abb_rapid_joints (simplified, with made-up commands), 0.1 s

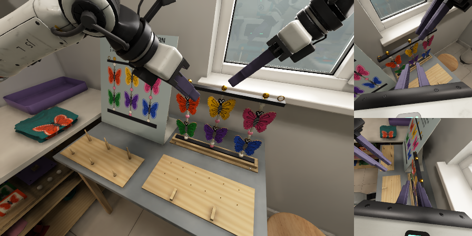R joints 117 31 -96 77 -57 67 -19, 574 -36 1093, 26 56 -78, 91 -42 1, 23. L joints 103 47 -71 118 -96 75 39, 496 80 1072, 56 -41 -72, -60 -80 0, 23. Torso joints 269. Base. Camera 154 23 1252, 77 21 -60, 26 -96 0
T_ROB_R: MoveAbsJ [117.5,30.8,-95.6,77.1,-57.2,66.7,-19.1], v10, fine, tool0;
T_ROB_R: g_MoveTo 23.3;
T_ROB_L: MoveAbsJ [102.7,46.9,-71.2,118.0,-95.5,75.1,38.6], v10, fine, tool0;
T_ROB_L: g_MoveTo 22.6;
Set_torso [268.6];
Set_base [0.0,0.0,0.0];

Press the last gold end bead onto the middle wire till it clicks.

T_ROB_R: MoveAbsJ [121.0,33.6,-95.8,85.6,-57.0,65.9,-12.8], v400, fine, tool0;
T_ROB_L: MoveAbsJ [102.6,46.9,-71.3,118.1,-95.6,75.1,38.7], v10, fine, tool0;
